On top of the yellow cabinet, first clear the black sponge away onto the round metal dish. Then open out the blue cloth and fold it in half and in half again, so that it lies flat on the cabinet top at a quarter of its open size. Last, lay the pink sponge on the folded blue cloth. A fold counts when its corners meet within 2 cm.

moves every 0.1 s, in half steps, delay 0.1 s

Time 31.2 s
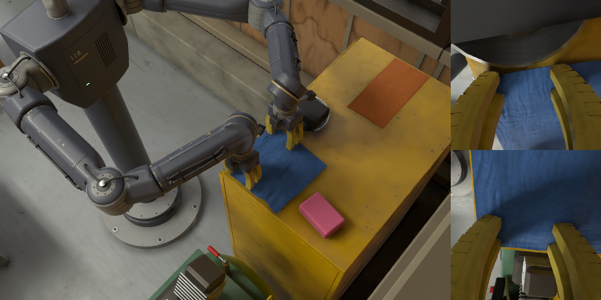C560 R489806404500600500575500434057e410757371 L520806437500600500568500427057e509760521

R508456494 L505456494
R519438489500502500500 L514438485500498500500
R535442477500506500500 L528440467500494500500
R547456469500508500500 L538454456500492500500
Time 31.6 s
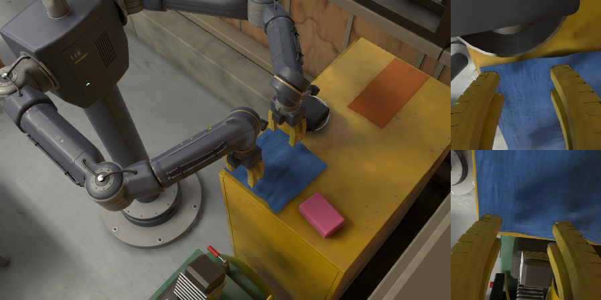C560 R491797402500600500574500433057e411752372 L522797435500600500569500427057e509754519

R542474473500506500500 L533472460500494500500
R528482480499504498500 L521484475500496500500
R511492492 L510492490
R505498497
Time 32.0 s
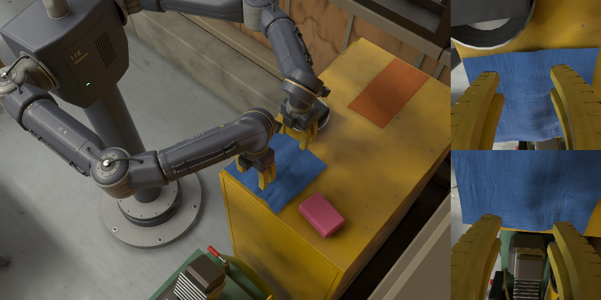C560 R499791397500600500572500430057e416746377 L528791428499600500572501430057e505747509

hold
hold
R498510501500502500500 L499512498
R498524501 L499524496500502500500
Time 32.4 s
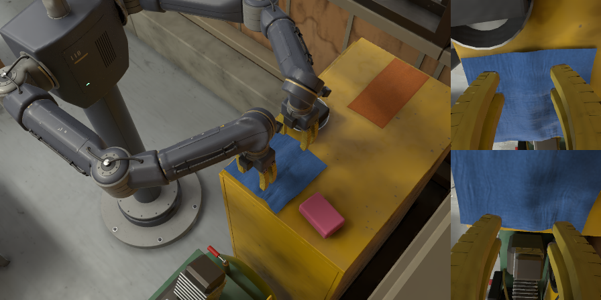C560 R499791397500600500572500430057e416746378 L528791427500600500572500430057e505747509

R496544501500504500500 L497544492500504500500
R494556499500506500500 L496554491500506500500
R496554501 L498554494
R498544501500502500500 L500544497
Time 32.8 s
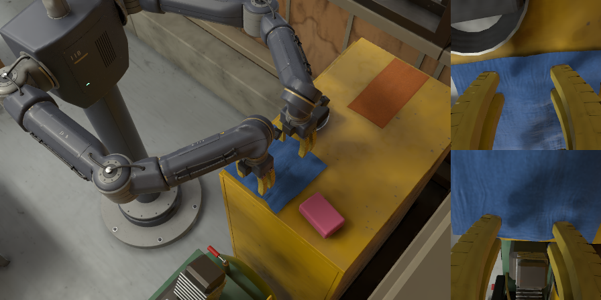C560 R498801397500600500569500428057e415752376 L528801426500600500569500428057e505752508

R500530500 L500532500
R499522498500500500481 L500522500500500500481
R499512498 L501512502
R498506497500500500467 L502506503500500500467
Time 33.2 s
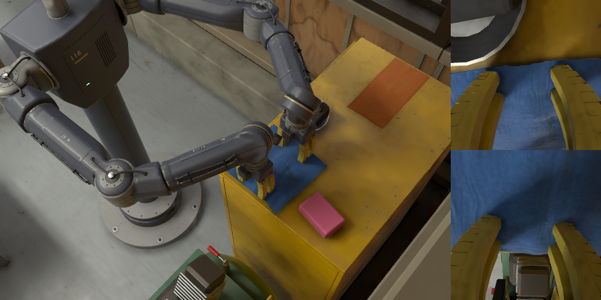C560 R498806397500600500569500428057e415756376 L528807426500600500569500428057e505757508

R499508498 L501508502
R501508502 L499508498
hold
hold
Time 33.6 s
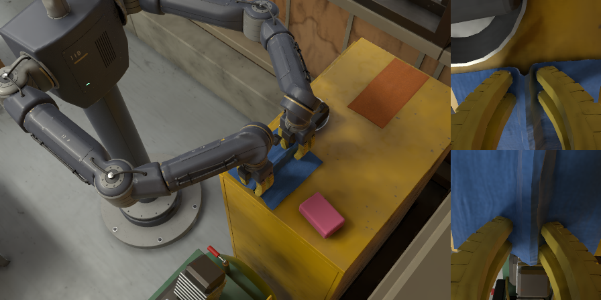C560 R498807397500600500569500428026e415757376 L528807426500600500569500428025e505757509

hold
R500502500500500500490 L500502500500500500490
R500500500500500500490 L500500500500500500490
R500498500500500500490 L500500500500500500490
R500498500500500500490
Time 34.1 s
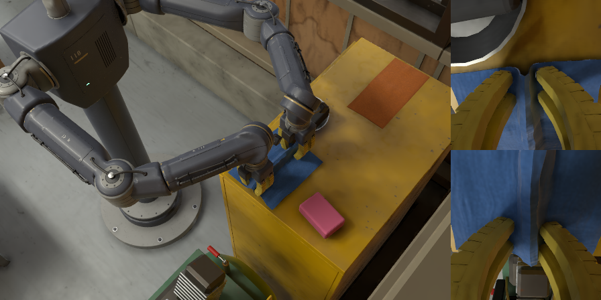C560 R498807397500600500569500428025e415757376 L528807426500600500569500428025e505757509

R500498500500500500482 L500500500500502500490
L500498500500502500482
L500498500500500500500
hold
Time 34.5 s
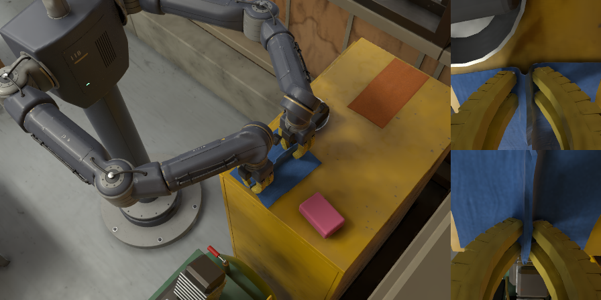C560 R498807397500600500569500428002e415757376 L528807426500600500569500427012e505757509

hold
hold
hold
R502490499496500498500 L502490499498500497500
